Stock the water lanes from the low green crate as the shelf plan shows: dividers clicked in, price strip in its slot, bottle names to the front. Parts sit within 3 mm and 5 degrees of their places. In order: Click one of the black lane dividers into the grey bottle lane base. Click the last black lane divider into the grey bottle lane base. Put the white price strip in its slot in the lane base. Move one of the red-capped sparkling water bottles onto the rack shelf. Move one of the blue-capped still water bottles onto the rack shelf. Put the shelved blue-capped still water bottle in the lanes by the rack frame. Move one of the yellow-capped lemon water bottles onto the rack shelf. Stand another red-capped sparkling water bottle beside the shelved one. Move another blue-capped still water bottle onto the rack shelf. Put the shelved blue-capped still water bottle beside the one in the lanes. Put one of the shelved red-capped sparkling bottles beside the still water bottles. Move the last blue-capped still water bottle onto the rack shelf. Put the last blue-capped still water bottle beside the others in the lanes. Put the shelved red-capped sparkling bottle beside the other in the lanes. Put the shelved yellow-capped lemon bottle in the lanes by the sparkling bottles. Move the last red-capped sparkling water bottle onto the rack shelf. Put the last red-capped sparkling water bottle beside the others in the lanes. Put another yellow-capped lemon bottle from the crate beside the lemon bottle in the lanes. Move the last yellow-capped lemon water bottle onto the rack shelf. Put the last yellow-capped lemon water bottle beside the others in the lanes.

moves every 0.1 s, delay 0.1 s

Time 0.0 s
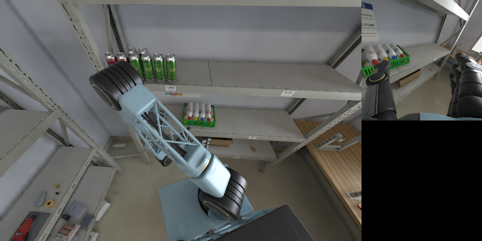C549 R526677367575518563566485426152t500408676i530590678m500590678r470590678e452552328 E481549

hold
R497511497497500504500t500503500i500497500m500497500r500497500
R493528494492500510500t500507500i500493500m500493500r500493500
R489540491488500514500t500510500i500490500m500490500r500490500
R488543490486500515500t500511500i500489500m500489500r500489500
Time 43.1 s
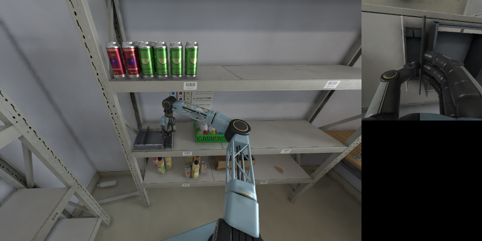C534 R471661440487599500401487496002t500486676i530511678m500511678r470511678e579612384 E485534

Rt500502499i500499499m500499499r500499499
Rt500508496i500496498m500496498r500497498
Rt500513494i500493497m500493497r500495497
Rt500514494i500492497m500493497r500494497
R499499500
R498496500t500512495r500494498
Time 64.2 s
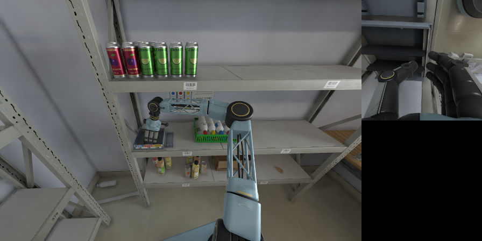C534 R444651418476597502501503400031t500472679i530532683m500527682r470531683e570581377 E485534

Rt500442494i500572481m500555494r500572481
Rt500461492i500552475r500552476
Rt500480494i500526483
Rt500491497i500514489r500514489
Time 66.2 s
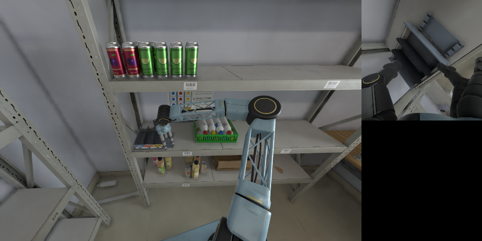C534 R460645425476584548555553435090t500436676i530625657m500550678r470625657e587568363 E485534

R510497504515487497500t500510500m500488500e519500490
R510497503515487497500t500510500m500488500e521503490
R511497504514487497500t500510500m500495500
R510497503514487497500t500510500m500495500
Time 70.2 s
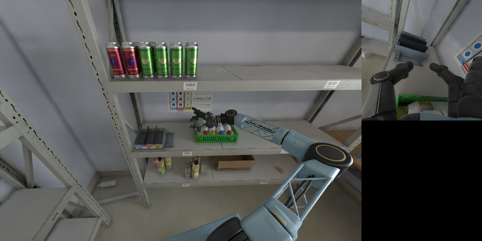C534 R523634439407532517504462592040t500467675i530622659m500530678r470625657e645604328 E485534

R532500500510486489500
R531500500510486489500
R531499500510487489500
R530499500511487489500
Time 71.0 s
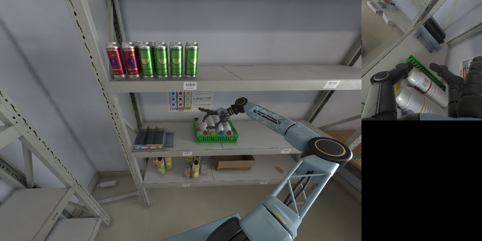C534 R550635438418557498458443571040t500467675i530622659m500530678r470625657e642598329 E485534

R530500499511486489500
R530500499510487489500
R530499500510487489500
R531499499511487489500e496491502
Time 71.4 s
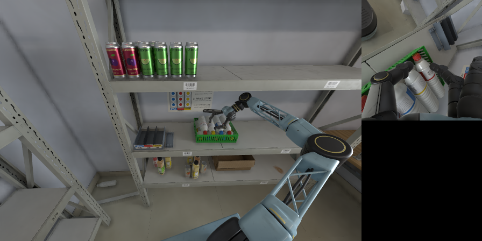C534 R563635438428569493438441552040t500467675i530622659m500530678r470625657e640594330 E485534

R531500499511487489500e498493499
R532500499511487489500e499493497
R533500499510487489500
R534500499510487489500
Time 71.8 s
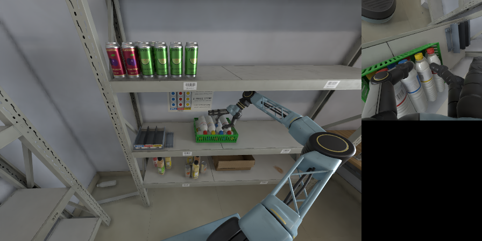C534 R577635437441580492422445530040t500467675i530622659m500530678r470625657e640592330 E485534

R535500498511487489500
R536500498511487489500
R537500498511487489500e504494489
R536501498510488489500e505496489
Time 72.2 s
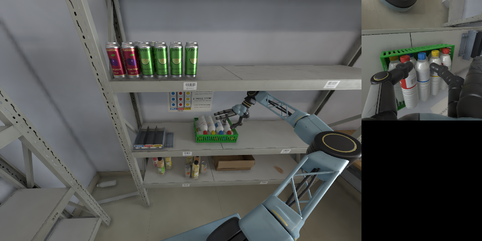C534 R590636436453588495412453509040t500467675i530622659m500530678r470625657e640588326 E485534

R524501499506493493500
hold
hold
R499500500500500499500
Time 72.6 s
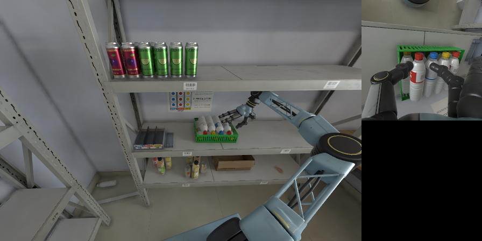C534 R600636436462592499408462495040t500467675i530622659m500530678r470625657e642587323 E485534

R499502500
R497514501496499500500
R494527502491499500500
R492533503490499500500
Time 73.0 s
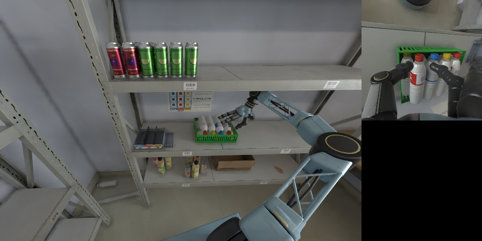C534 R600640436462593495408462496040t500467675i530622659m500530678r470625657e641588325 E485534

R492530502492499499500e494515519
R494523500495500499500
R494519500
R496510500
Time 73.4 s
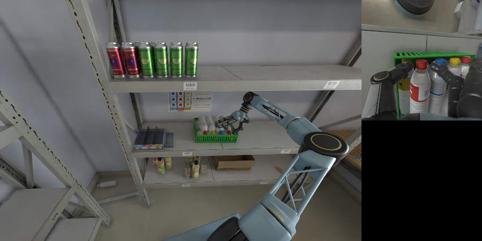C534 R597651437463592485407462499040t500467675i530622659m500530678r470625657e639594332 E485534

hold
hold
Rt500501500i500502498m500499500
Rt500504500m500495500
Rt500508500m500492500
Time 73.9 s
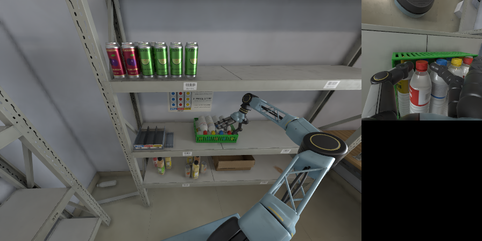C534 R596653437463592486407463500039t500467675i530622659m500530678r470625657e639594333 E485534

Rt500510500i500503497m500489500
Rt500511500m500490500
Rt500501499i500503497m500496498r500499501
Rt500511495i500500499m500479491r500496503
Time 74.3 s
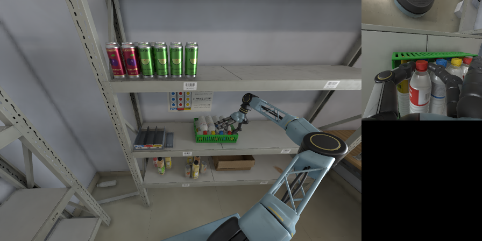C534 R596653437463592486407463500025t500475676i530621660m500523679r470625657e639594332 E485534

Rt500522489i500497502m500463480r500493506
R501498499t500528487i500494505m500457476r500493506
R501488499500502503500t500527488i500494504m500459477r500492506
R501477499501505506500t500528488i500496503m500457477r500492506
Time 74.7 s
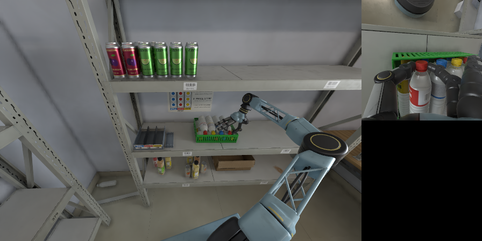C534 R596653436463592486407462500022t500475675i530613666m500521677r470618662e639594332 E485534

R502472498502509510500i500496503r500492506
R503473497503511512500i500494504r500492505e515507478
R503475496504513514500i500497502r500492505
R502476494503514514500r500493504
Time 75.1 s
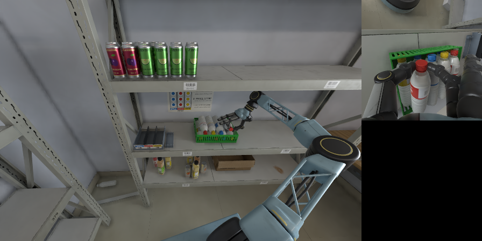C534 R597643436452587492413452508022t500475675i530610669m500521677r470610668e642594327 E485534

R501477492501514513500i500499501r500492504
R502478492499514512500
R502480493494512512500r500494503
R502480494490509513500i500501499r500494503
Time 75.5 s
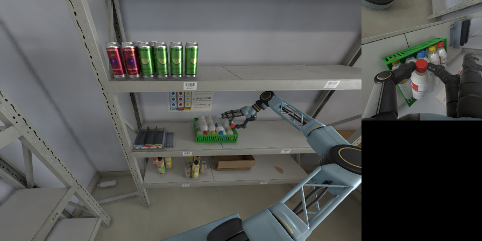C534 R597634434437577505425438523022t500475675i530607671m500521677r470601673e648595316 E485534

R501482497488507513500
R501483497487507513500
R501483497487508512500i500497501m500458477e501509504
R502484498487508512500i500495503
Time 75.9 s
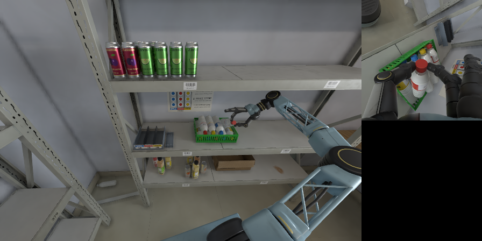C534 R597626432425566502441431542022t500475675i530607670m500521677r470595676e649597316 E485534

R501485500487509511500
R501485502487509511500i500494503
R500485504488510510500t500529487i500497502
R501487507488510510500
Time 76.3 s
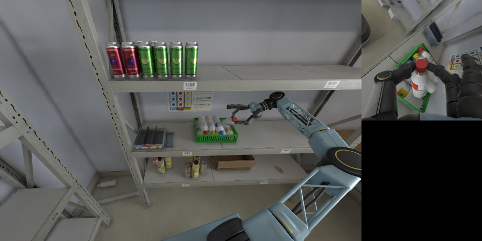C534 R597619432414551501461433563022t500475675i530601674m500521677r470595676e649600317 E485534

R501487510487511509500i500498501
R500488514487511509500i500500499
R500489517488512508500
R500490519487512507500i500499500
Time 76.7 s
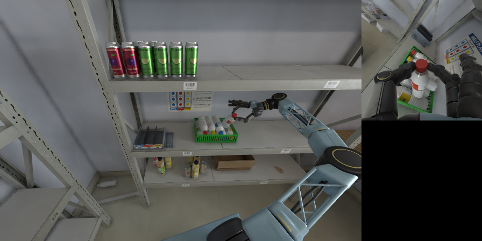C534 R598613437409540506480442579022t500475675i530599675m500521677r470595676e649600318 E485534

R500489523486511506500i500496502
R499489528484509505500
R499491530484509503500e484496528
R499492531484509502500
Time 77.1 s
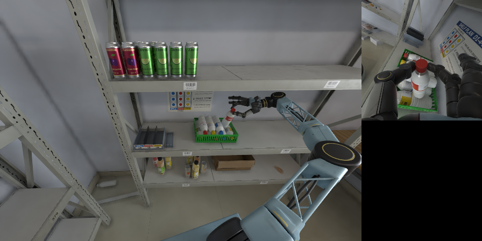C534 R597609447407535511496460592022t500475675i530597676m500521677r470595676e645599324 E485534

R500494530484509502500
R499495531484508501500
R499496528485508501500
R499497526487508500500
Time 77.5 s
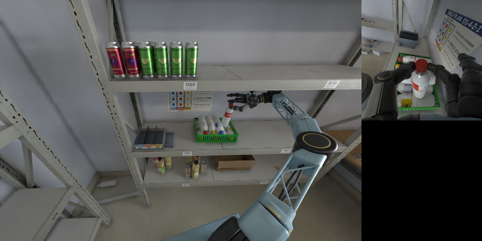C534 R597606460407535514508482598022t500475675i530596676m500521677r470595676e637597337 E485534

R500499522488507500500
R499499519490506500500
R498499512494504500500
hold
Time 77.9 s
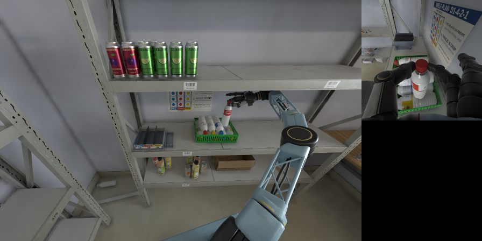C534 R597605468408537516517498599022t500475675i530596676m500521677r470595676e629597347 E485534

R500499499500500499500
hold
hold
hold
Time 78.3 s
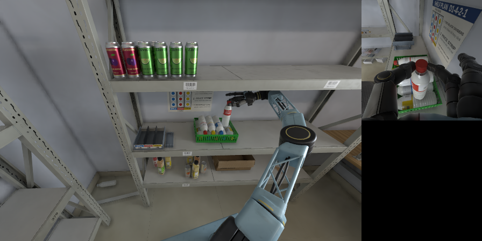C534 R597606469409537516517498599022t500475675i530596676m500521677r470595676e628596348 E485534

Re503507501
R500499500e504513501
Re504516502
Re503515502
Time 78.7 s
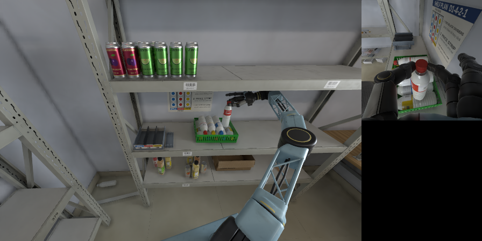C534 R597606469409537516517498599022t500475675i530596676m500521677r470595676e629599348 E485534

Re503515502
Re502514503
R499499500e501514503
Re500515504
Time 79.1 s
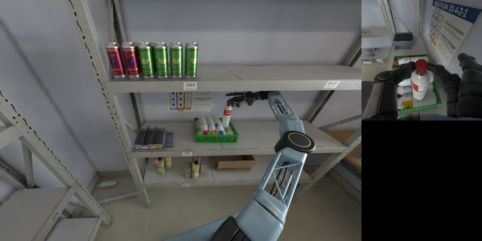C534 R597606469409538517517498598022t500475675i530596676m500521677r470595676e630605349 E485534

Re500515504
Re499515505
Re499513504
Re498513505
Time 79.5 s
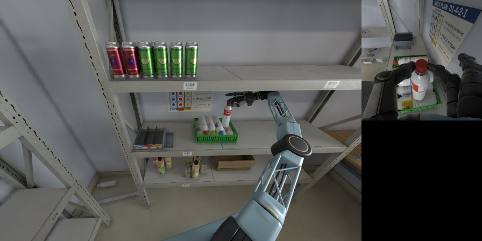C534 R597606469409538517517498598022t500475675i530596676m500521677r470595676e630611350 E485534

hold
hold
hold
R499496499500501501500
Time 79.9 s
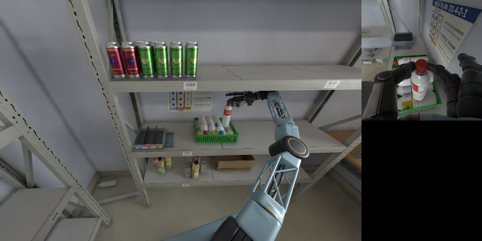C534 R597606469409538517517498598022t500475675i530596676m500521677r470595676e630615351 E485534

R499493499500502501500
R500489498500504501500
R501486499500505501500
R501483498501506502500
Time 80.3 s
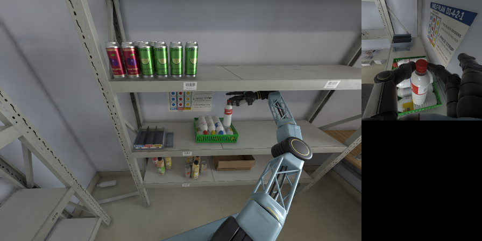C534 R597604469409536519520499598022t500475675i530596676m500521677r470595676e631615349 E485534

R500480498501507502500
R500479498501508502500
R499479498501508502500e513500483
R496482499500507503500
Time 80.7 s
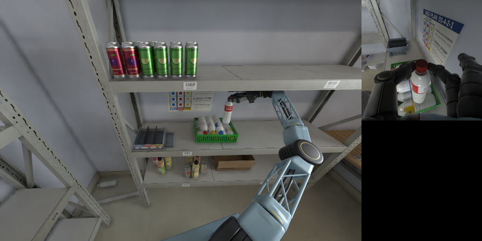C534 R597596469411534529531498595022t500475675i530596676m500521677r470595676e636613343 E485534

R492485500500506503500
R487488500501505502500
R482491500501505501500
R474495502501504501500
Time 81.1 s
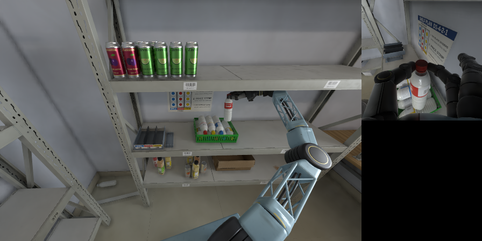C534 R594591469412531536538499593022t500475675i530596676m500521677r470595676e640614338 E485534

R466498503501503502500
R457499504501502502500e501508501
R453499504501502502500
R449499505501503502500
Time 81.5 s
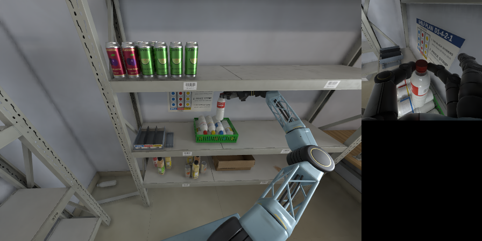C534 R578590471413529541542499591022t500475675i530596676m500521677r470595676e642615336 E485534

R445499505501503502500
R443499505501503502500e496500505
R442499505501503502500e494500508
R443500505501503502500e492496510
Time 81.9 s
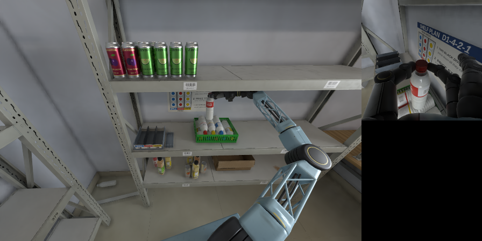C534 R556590473414526544546499589022t500475675i530596676m500521677r470595676e641615337 E485534

R443501505501503502500e491495511
R443504506501503502500
R445506506501503502500
R446511505501503502500
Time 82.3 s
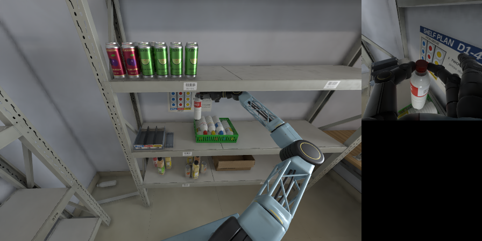C534 R532592476415523548549499587022t500475675i530596676m500521677r470595676e637614342 E485534

R447514505501503502500e488497513
R450520505501503502500i500499500m500459478
R454523505501503501500
R458526504501503501500
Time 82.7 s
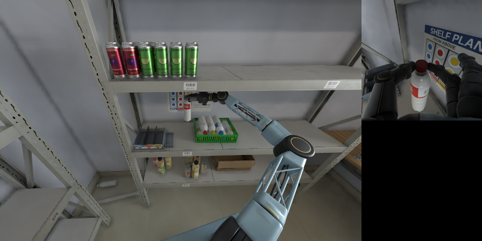C534 R511598479416520551552499585022t500475675i530595676m500521677r470595676e632612348 E485534

R462527503501503501500
R469530503501502501500
R474529502e491506510
R481526501500501500500e493507508
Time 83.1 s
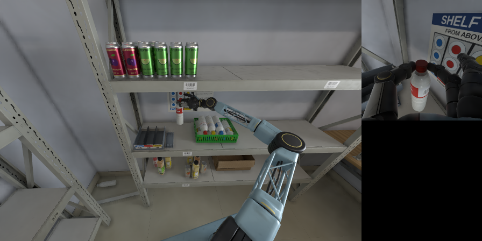C534 R497610480418518554555499584022t500475675i530595676m500521677r470595676e627611354 E485534

R486521500500501500500
R491518500
R495515501500501500500
R497512500
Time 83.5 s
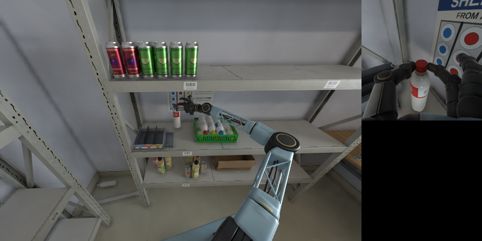C534 R491619481418518555556499583022t500475675i530595676m500521677r470595676e624614356 E485534

R499507499
R500503499
R500503500t500522491m500468485
Rt500508497m500488496
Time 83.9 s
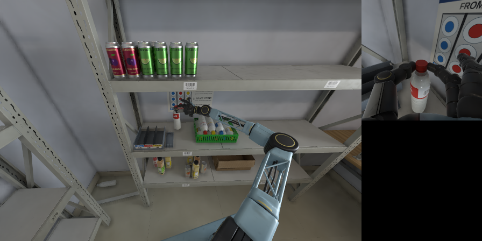C534 R490622481419518555556499583022t500475675i530595676m500521677r470595676e624615357 E485534

R500501499500500500500t500499500m500500501
Rm500501500
Rt500499500
R500501500m500500499
Rt500497500m500502500
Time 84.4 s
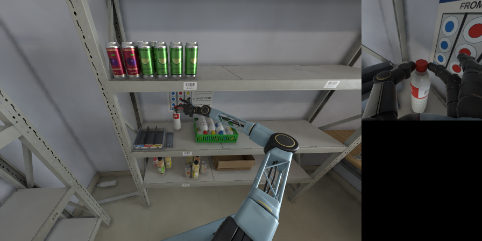C534 R491622481419517555556499583027t500473675i530595676m500524678r470595676e624615357 E485534

Rt500492500i500510495m500508500r500510495
Rt500490500i500517491m500509500r500517491
Rt500494500i500517491m500507500r500519489
Rt500498501i500516489r500516489
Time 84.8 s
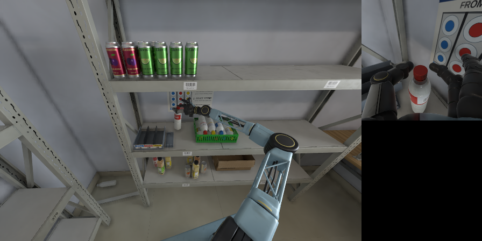C534 R491623481419517555556499583041t500466675i530606671m500531677r470607671e624616357 E485534

Ri500514489m500500501r500512491
Ri500511491r500510492
Ri500508494r500507494
Ri500504497
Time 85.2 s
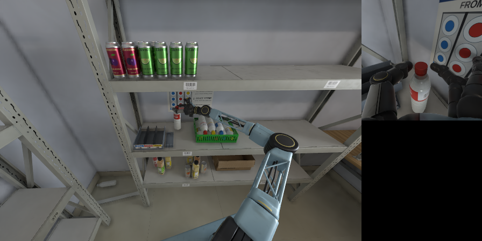C534 R491623481419517555556499583043t500465676i530622659m500532678r470622660e624616357 E485534

Rr500502498
hold
hold
hold
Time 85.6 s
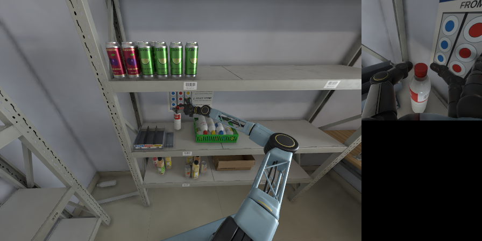C534 R491623481419517555556499583043t500465676i530625657m500532678r470624657e624616357 E485534

Re500493499
Re499485498
Re498485499
Re499488498
